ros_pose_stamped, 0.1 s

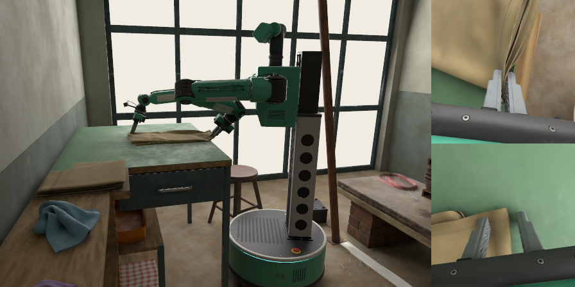R 878 -103 818, 34 16 -93, 34 -94 -3, 37. L 381 -2 833, 67 -11 -74, -73 -28 -62, 6. Base. Camera 203 1714 1225, 9 -97 -25, -100 -10 1
right_pose: {position: {x: 0.8785, y: -0.1031, z: 0.8178}, orientation: {x: -0.967, y: -0.168, z: -0.185, w: 0.049}}
right_gripper: {position: 0.0371}
left_pose: {position: {x: 0.3813, y: -0.0015, z: 0.8327}, orientation: {x: -0.734, y: 0.574, z: -0.319, w: 0.172}}
left_gripper: {position: 0.0057}
base: {forward: 0.0000, left: 0.0000, turn_left: 0.000}

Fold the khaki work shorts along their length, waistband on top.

right_pose: {position: {x: 0.8776, y: -0.1014, z: 0.8167}, orientation: {x: -0.966, y: -0.168, z: -0.188, w: 0.049}}
right_gripper: {position: 0.0336}
left_pose: {position: {x: 0.3812, y: -0.0014, z: 0.8328}, orientation: {x: -0.734, y: 0.574, z: -0.319, w: 0.173}}
left_gripper: {position: 0.0035}
base: {forward: -0.0001, left: -0.0001, turn_left: 0.000}
